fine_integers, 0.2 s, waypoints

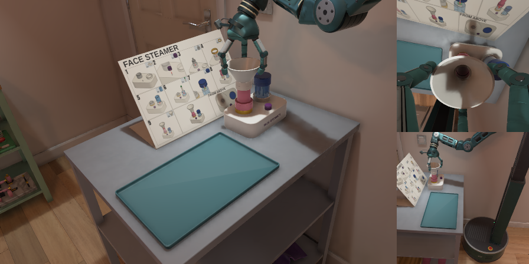R 581 97 217, 0 1 -100, -7 -100 -1, 103, tips 0 -63 152, 49 28 152, -51 30 152. Base. Camera -226 585 601, 78 -30 -55, -41 -91 -9
58124,9685,21708,-31314,1051,-50,10253,0,-6329,15217,4852,2802,15200,-5142,2969,15214,0,0,0

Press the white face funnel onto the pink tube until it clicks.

58042,9740,19599,-31386,1054,30,10811,0,-6629,15217,5152,3002,15200,-5442,3169,15214,-1,0,-2
